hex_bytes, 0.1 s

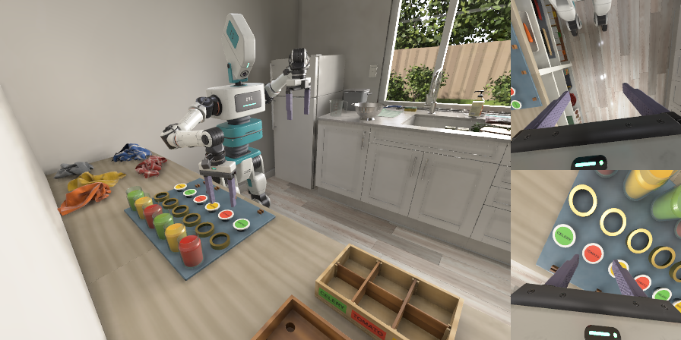R -159 474 764, 0 100 0, -93 0 36, 80. L 195 238 1145, 0 100 0, 71 0 70, 128. Base. Camera 1419, -3 42 91, 100 7 0

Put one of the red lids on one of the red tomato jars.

8157E786E8008008005F3800800800800800800000800800800
